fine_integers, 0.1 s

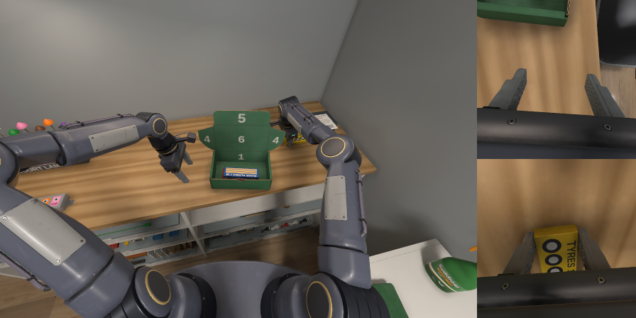R 717 -237 17, 14 -18 -97, 96 28 9, 50. L 460 188 113, 0 -26 -97, -100 1 0, 71. Base. Head 0 50. Camera 50 1 673, 64 0 -77, 0 -100 0
71653,-23704,1679,17574,23241,-838,5006,45981,18848,11347,20756,-20911,2770,7129,0,0,0,14,8743

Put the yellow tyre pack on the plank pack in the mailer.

71761,-23656,1503,17584,23226,-673,4614,45986,18846,11358,20760,-20912,2763,7129,15,6,3,11,8743
